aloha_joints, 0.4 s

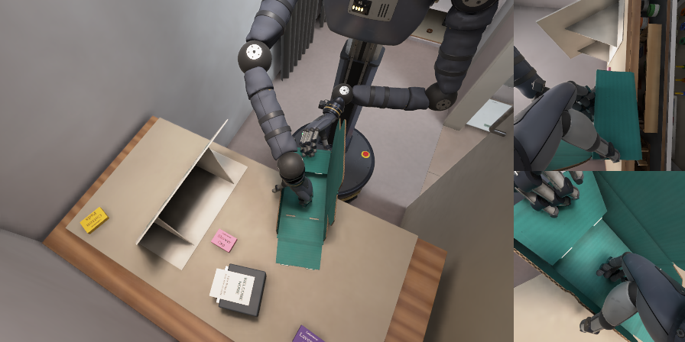R joints 70 7 -101 50 93 -63 -71, 570 -51 867, 18 -42 -89, -35 82 -45, 80, tips 14 -6 123, 21 86 126, 5 91 124, -13 91 122, -28 93 108. L joints 8 15 -74 103 -59 -65 30, 406 -22 897, 73 34 -59, -60 74 -31, 72, tips 15 8 124, 18 -87 125, 4 -71 125, -13 -73 122, -28 -72 109. Torso joints 828. Base. Camera 946 64 1782, -40 -24 -89, -41 91 -7
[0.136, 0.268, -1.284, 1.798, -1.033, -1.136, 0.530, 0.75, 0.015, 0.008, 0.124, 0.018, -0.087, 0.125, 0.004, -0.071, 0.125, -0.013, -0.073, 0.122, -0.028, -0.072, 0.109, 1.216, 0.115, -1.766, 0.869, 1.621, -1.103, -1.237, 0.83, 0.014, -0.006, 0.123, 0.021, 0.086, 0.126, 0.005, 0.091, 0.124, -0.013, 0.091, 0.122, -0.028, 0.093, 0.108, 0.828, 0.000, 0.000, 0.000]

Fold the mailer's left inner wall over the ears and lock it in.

[0.138, 0.248, -1.268, 1.804, -0.969, -1.146, 0.554, 0.55, 0.015, 0.008, 0.124, 0.021, -0.077, 0.126, 0.004, -0.064, 0.125, -0.013, -0.064, 0.122, -0.028, -0.067, 0.109, 1.198, 0.097, -1.782, 0.825, 1.607, -1.093, -1.245, 0.87, 0.015, -0.002, 0.124, 0.021, 0.095, 0.126, 0.004, 0.096, 0.125, -0.013, 0.091, 0.122, -0.028, 0.093, 0.108, 0.828, 0.000, 0.000, 0.000]
